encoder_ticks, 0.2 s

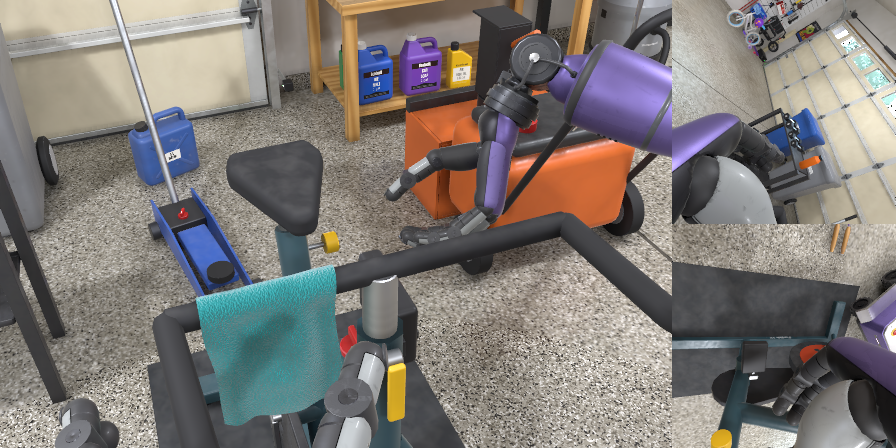R joints 44 61 -18 73 -87 84 -13, 842 -736 745, 82 40 -41, -53 28 -80, 50, tips 26 44 218, 37 120 220, 7 120 219, -22 121 213, -48 124 191. L joints 44 13 -39 138 0 -78 134, 698 -19 1092, 49 -87 6, -85 -46 25, 168, tips 26 19 216, 37 -182 218, 7 -183 219, -22 -184 213, -49 -181 180. Torso joints 273. Camera 485 202 1453, 38 -71 -59, -89 -44 -4
2548,2746,1847,2878,1058,3002,1905,50,26,44,218,37,120,220,7,120,219,-22,121,213,-48,124,191,2546,2193,1606,3621,2046,1162,3572,168,26,19,216,37,-182,218,7,-183,219,-22,-184,213,-49,-181,180,273

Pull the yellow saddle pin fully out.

2579,2695,1839,2814,1051,2964,1931,50,27,44,218,37,120,220,7,120,220,-22,121,213,-48,124,191,2544,2194,1607,3621,2047,1167,3572,168,26,19,216,37,-182,218,7,-183,219,-22,-184,213,-49,-181,180,273
